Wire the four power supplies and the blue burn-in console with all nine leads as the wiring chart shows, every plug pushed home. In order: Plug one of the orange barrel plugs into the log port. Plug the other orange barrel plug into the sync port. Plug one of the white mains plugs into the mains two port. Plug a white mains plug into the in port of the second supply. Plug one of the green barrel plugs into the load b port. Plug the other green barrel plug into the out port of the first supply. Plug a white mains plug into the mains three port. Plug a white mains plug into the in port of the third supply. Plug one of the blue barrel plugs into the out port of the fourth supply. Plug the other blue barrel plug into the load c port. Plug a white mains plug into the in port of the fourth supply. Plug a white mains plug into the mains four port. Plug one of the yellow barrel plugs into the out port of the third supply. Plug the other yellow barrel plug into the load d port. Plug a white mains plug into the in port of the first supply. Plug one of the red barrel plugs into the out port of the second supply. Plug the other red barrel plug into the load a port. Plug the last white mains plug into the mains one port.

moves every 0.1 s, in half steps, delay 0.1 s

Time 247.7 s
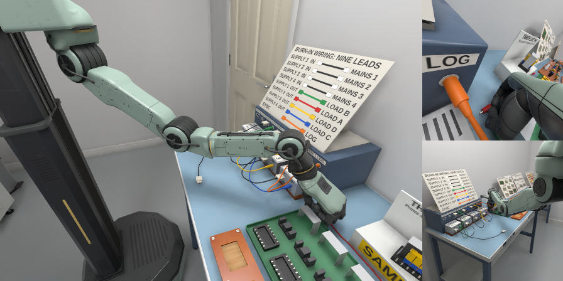C532 R579636355504599512571505430000t523545629i524568631m508552589r487548580e473585397

R492502525
R496490514
R500476503501498502500
R502472499503490497500
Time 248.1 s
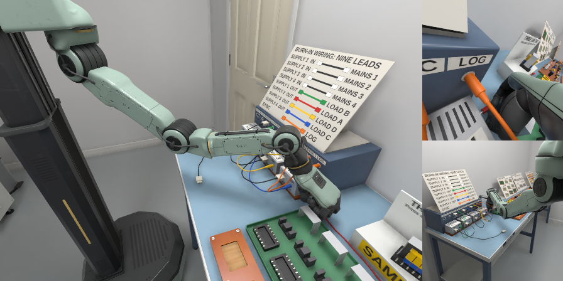C532 R578635359504599512572506430000t523545629i524568631m508552589r487548580e471589400

R499478498505482493500
R497490500507478489500i500500499
R500496503508474488500
R500498503509472489500
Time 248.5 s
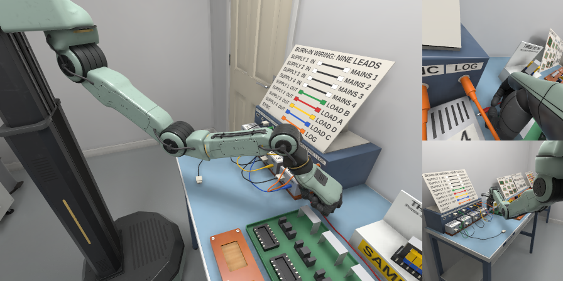C532 R578631359508598517581504441000t523545629i524568631m508552589r487548580e469590397

R501496504509474489500
R500498503509480489500
R500498503508484493500
hold
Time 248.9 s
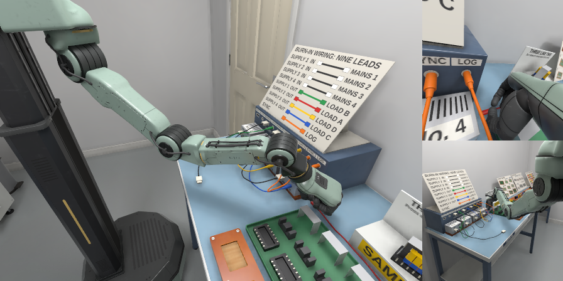C532 R579631361511596525590500457000t523545629i525568630m508552589r487548580e467591393

R500500500502498499500
R498500501
hold
Rt500498500i500502500
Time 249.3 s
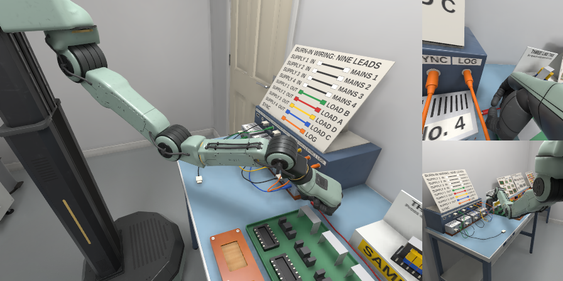C532 R579630361511596526591500459000t523545629i525568630m508552589r487548580e467590392

R503502503500496500500t499494500i499505500
R505504503502490499500t500491500i499508500
R507506505502490499500t500490501i499509500
R507510505500490500500
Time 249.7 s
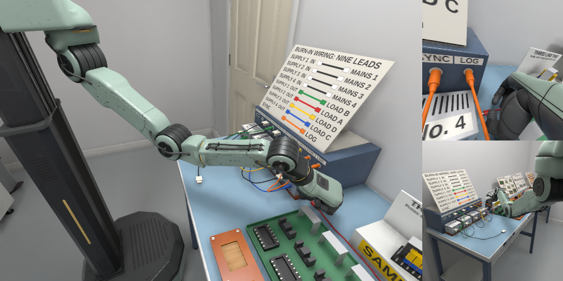C532 R579631361511596527593500464006t522538629i524575630m508552589r487548580e467589391

R504514505t500497499
R501516502t500499499
R500518500i500501500
R500518500
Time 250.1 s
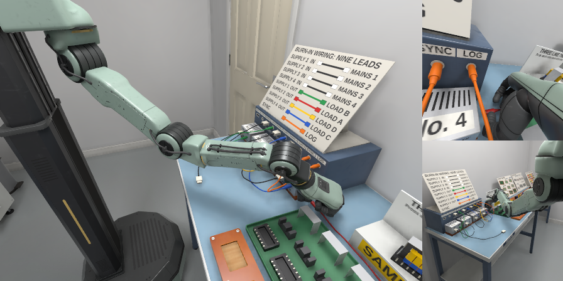C532 R580634362509596527594500467013t522533628i523579630m508552589r487548580e468588391

R498516501
R498514501
R500510500
R500508500
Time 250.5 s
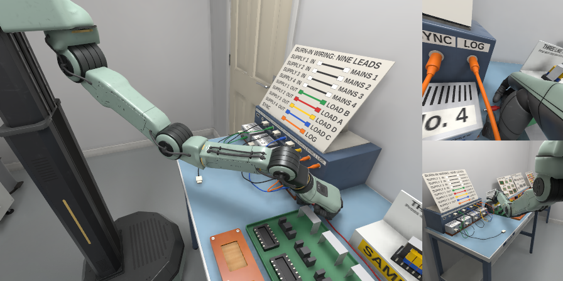C532 R580638362509596527594500467014t522533629i523580630m508552589r487548580e468588391

hold
hold
R499500498
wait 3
Rt500503500i500497500
Rt500505500i500495500
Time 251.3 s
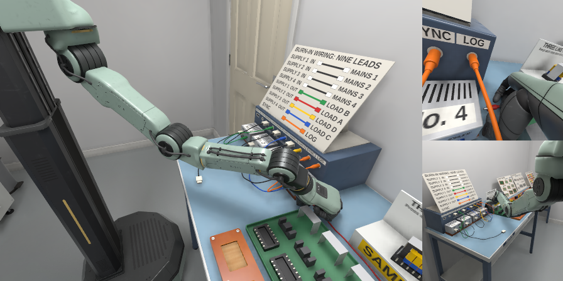C532 R580639362509596527594500467014t522533629i523580630m508552589r487548580e468588391

hold
Ri501495500
Ri501495500
Rt500501500i501495500
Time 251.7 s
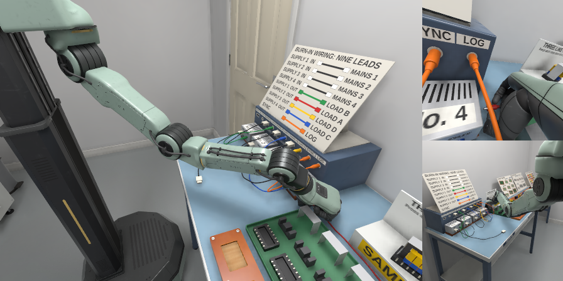C532 R580639362509596527594500467006t522538629i524573630m508552589r487548580e468588391

Rt500502500i500495500
Rt500503500i500495500
R501500502t500504500i500495500
Rt500503498i501497498
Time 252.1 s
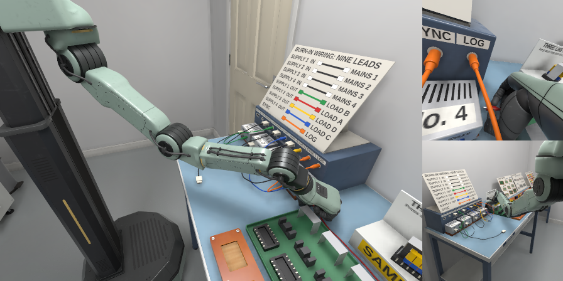C532 R580638362509596527594500467001t522540629i524568631m508552589r487548580e468588391

Rt501512494i502489493m500500497r500500497
Rt502520489i504482488m500499496r500500496
R498490501t503521488i504481487m500500496
R498470501t503522488i505479487m500500496r500500497
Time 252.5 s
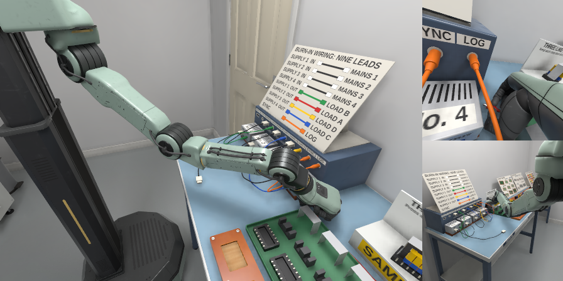C532 R580638362509596527594500467000t523543628i525566630m508552586r487548576e468588391

R501450502500498500500t502520489i504480488m500500496r500500497
R503432503500496500500t501516492i503484491m500500496r500500497
R502416506500492500500t500512494i502488493m500500496r500501497
R504404507503486500500t500513493i502487492m500500496r500501497
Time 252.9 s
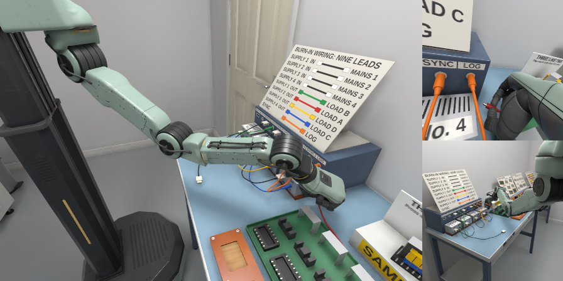C532 R580626362509596527595500469000t523543628i525566630m508552581r487548573e469587391

R505396512503482500500t501515492i503485491m500500496r500501497
R507394515500478500500t501518490i503483489m500501497r500501497
R508396522501476502500t502520488i500481487
R507402523501474502500t503522486i503479485m500502499r500501498
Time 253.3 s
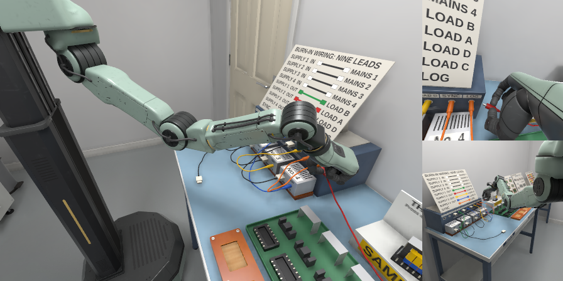C532 R581603365505596529599500483000t522543628i526566631m508553576r487550569e474577388

R504414520500476500500t503522487r500502499
R503428519501480502500
R502452514503486500500t503520489i504481487
R502478506502492499500t502516491i503484490
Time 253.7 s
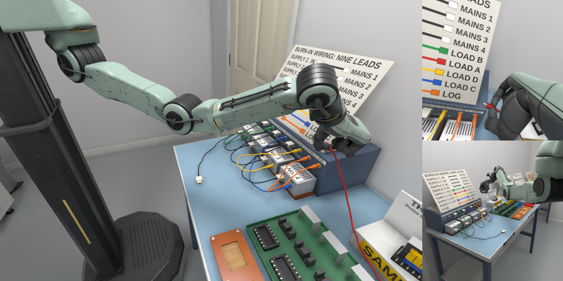C532 R582586370500596529600500500000t523543628i525566631m508554575r487552567e479562385

Rt501512493i502487492m500500499r500500499
Rt501509495i502490494
hold
hold
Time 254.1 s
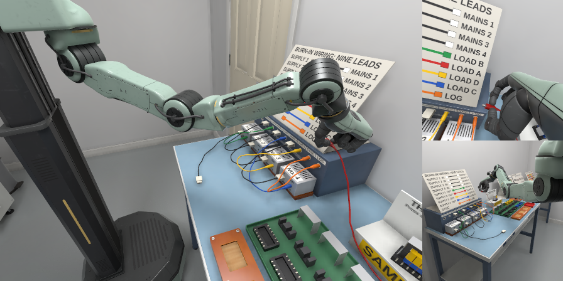C532 R582584370500595530600500502000t522542628i527565630m508554575r487552566e480559385

hold
R500500503
hold
R500500500
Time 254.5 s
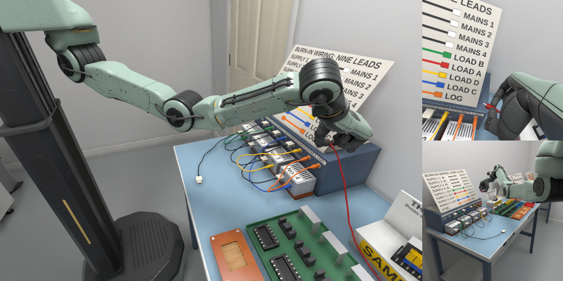C532 R582584371500595530600500502000t523542628i525566631m508554575r487552566e480559385

hold
hold
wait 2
R500494500
R500486500e500488500
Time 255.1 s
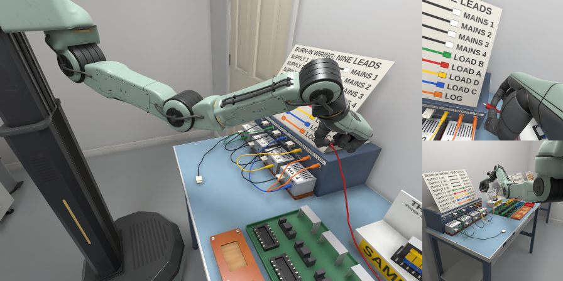C532 R582585370500595530600500502000t523542628i525566630m508554575r487552566e480559385

R498478501e500478500
R498470501e500470500
R498464501e500464500
R500456500e500456500
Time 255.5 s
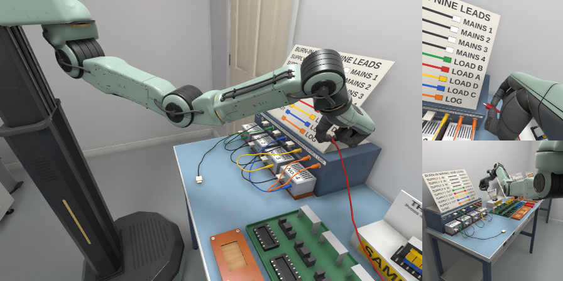C532 R582580370500595530600500502000t523542628i525566630m508554575r487552566e480555385

R501448502e503452500
R498452501e503456500
R498454501e501458502
R500454500e500456500
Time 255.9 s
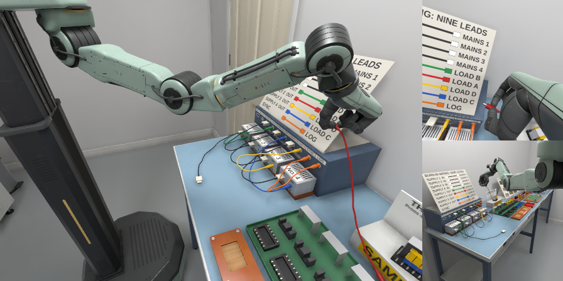C532 R582569371500595530600500502000t523542628i525566630m508554575r487552566e480545385

R500456500e500456500
R500458500e500456500
R499458498e500456500
R499456498e500456500
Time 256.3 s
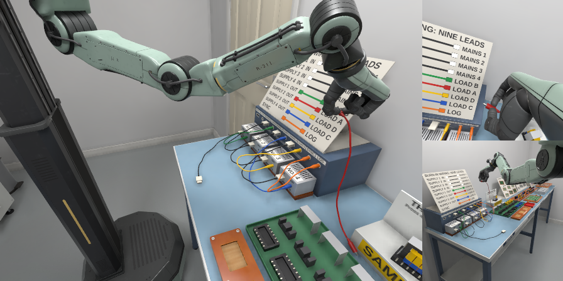C532 R582559371500595530600500502000t523542628i525566631m508554575r487552566e480535385

R500456500e500456500
R500456500e501456502
R500456500e501458502
R498458501e501460502
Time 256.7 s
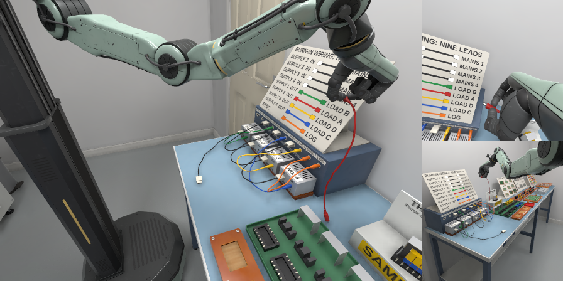C532 R582550370500595530600500502000t523542628i525566631m508554575r487552566e480525385

R498460501e500460500
R500458500e500458500
R500460500e500460500
R500462503e501460502
